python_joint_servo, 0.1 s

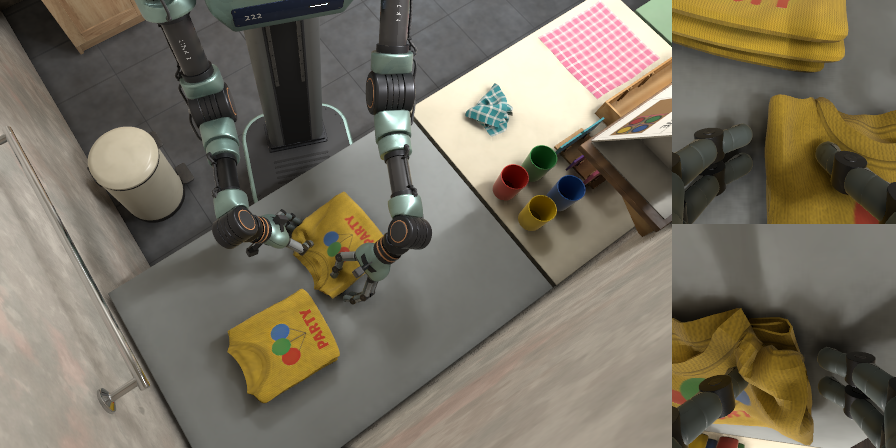R joints 16 -5 85 30 -103 163, 485 -71 28, -9 56 -82, -91 -37 -16, 48, tips 0 -33 146, 12 32 147, -12 32 147. L joints 35 -9 51 32 -74 24, 631 2 26, 17 -63 -76, -92 -38 11, 45, tips 0 31 145, 12 -30 146, -12 -30 146. Torso joints 722. Base. Camera 875 -83 1197, -32 8 -94, 23 97 1
right.servo_j([0.282, -0.093, 1.475, 0.523, -1.806, 2.847])
right.gripper.move(0.048)
right.move_thumb(0.000, -0.033, 0.146)
right.move_index(0.012, 0.032, 0.147)
right.move_middle(-0.012, 0.032, 0.147)
left.servo_j([0.618, -0.162, 0.894, 0.559, -1.296, 0.416])
left.gripper.move(0.045)
left.move_thumb(0.000, 0.031, 0.145)
left.move_index(0.012, -0.030, 0.146)
left.move_middle(-0.012, -0.030, 0.146)
torso.move(0.722)
base.move(0.000, 0.000, 0.000)

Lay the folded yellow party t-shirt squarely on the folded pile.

right.servo_j([0.279, -0.091, 1.467, 0.527, -1.786, 2.845])
right.gripper.move(0.038)
right.move_thumb(0.000, -0.026, 0.144)
right.move_index(0.012, 0.026, 0.146)
right.move_middle(-0.012, 0.026, 0.146)
left.servo_j([0.632, -0.161, 0.862, 0.564, -1.295, 0.407])
left.gripper.move(0.036)
left.move_thumb(0.000, 0.024, 0.144)
left.move_index(0.012, -0.025, 0.146)
left.move_middle(-0.012, -0.026, 0.146)
